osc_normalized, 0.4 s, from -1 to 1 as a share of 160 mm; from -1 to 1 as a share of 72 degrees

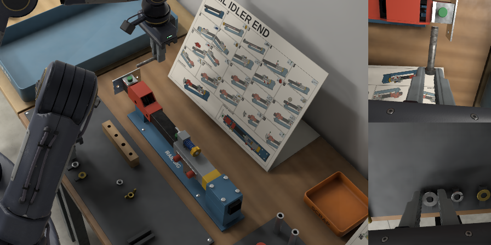R 302 83 20, -2 0 -100, 1 -100 0, 23. L 610 130 152, 1 0 -100, 0 100 0, 13. Base. Camera 54 -800 1206, 36 52 -78, 82 -57 0

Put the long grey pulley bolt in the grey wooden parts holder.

[0.000, 0.002, 0.000, 0.000, 0.000, 0.000, 0.40, -0.363, 0.421, 0.015, 0.000, 0.000, 0.000, 1.00, 0.000, 0.000, 0.000]
